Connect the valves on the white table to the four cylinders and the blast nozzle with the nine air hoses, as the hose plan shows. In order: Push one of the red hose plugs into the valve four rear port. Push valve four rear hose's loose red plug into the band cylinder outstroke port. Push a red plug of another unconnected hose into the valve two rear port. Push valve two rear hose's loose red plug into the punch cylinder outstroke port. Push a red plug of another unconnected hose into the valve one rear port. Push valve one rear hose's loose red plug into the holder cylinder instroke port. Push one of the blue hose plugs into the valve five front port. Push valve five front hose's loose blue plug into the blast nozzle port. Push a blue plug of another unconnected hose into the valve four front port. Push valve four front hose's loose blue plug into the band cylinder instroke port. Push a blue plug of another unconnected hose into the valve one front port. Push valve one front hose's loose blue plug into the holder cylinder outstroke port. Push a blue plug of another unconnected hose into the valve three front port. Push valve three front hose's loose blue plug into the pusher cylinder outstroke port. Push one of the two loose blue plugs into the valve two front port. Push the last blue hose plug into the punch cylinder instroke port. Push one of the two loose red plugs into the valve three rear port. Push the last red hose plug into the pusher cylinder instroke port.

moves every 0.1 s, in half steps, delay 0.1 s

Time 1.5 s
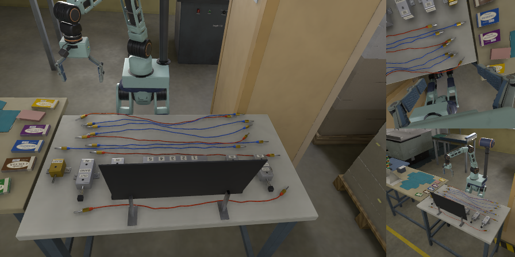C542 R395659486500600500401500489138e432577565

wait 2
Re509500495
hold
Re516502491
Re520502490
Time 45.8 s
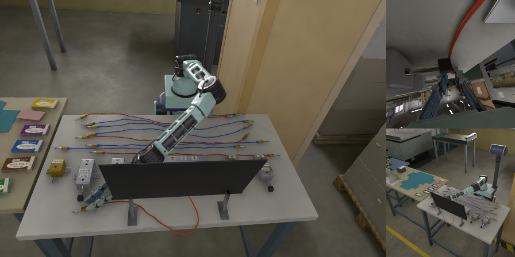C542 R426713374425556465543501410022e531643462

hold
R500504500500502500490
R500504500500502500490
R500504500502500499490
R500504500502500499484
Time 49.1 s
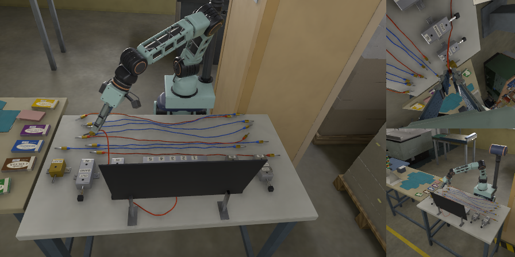C542 R426663425453585476489467406010e522588500

R475482565488524472500e462476534
R475490544490522472500
R477496529490522472500
R476498524488522474500
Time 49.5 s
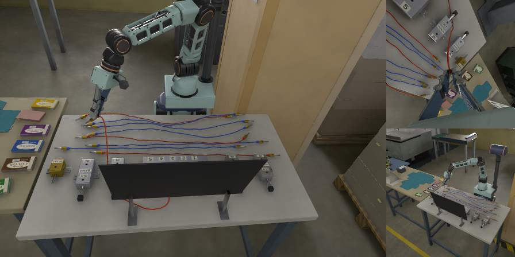C542 R421659437467591475466464413010e513582509

R473500522488522474500
R475498522488522472500
R474500520488522472500
R475500522488522472500
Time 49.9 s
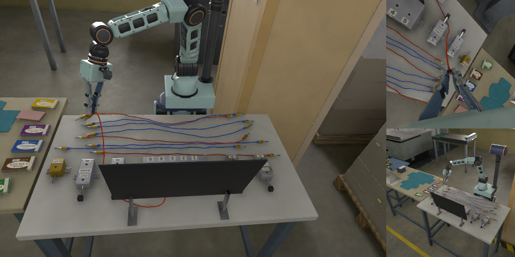C542 R415659442482594471445465424010e504583508

R475500522488522472500
R476500517487522475500
R477502508487522475500
R487506475488520474500
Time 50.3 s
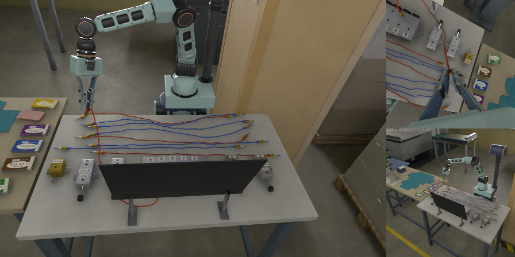C542 R410659446495593464427472438010e495584505

R495512437491518476500e465536450
R504518412493516481500e474540445
R509518400492512486500e478540450
R509516400492512486500e475540455
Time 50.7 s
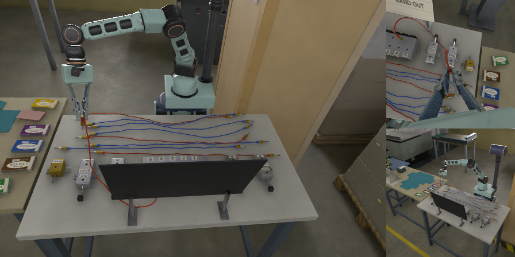C542 R409662432505590458415482450010e488591496

R509516400492512486500e473542458
R506516398492514486500e472544460
R507522402492514486500e473546462
R508542419489512484500e476542467
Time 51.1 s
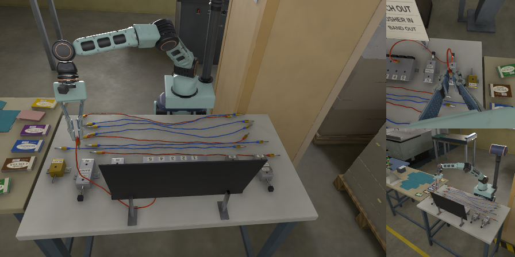C542 R411666410511587453409489459010e481601486

R505566438489512484500
R501578466492512488500
R499578488495510491500
R500564500496506495500
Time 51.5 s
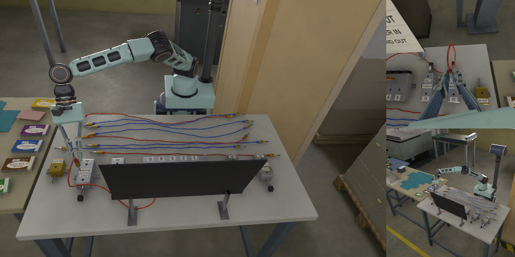C542 R412681399516583447405497467010e476610480

R501546502497504497500
R500524500
hold
hold
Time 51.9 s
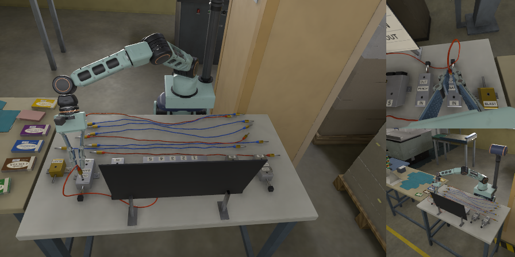C542 R412689399517581444405499470010e475612479

hold
R501504502
R501508502501500502500
R499508502
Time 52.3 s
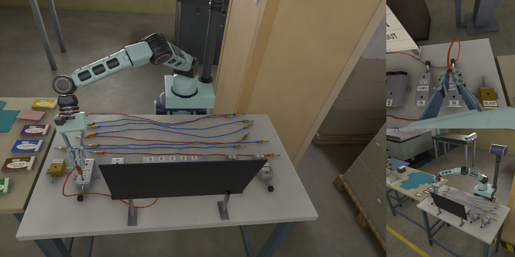C542 R412690399516582445405499470010e475612479

R499508502501500502500
R499510502
R501512502e507504494
R500512500
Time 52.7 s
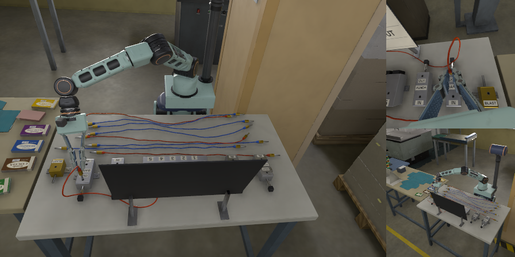C542 R412691399515582445405498470010e476612479

R500514500
R500518500
R500522500
R500524500
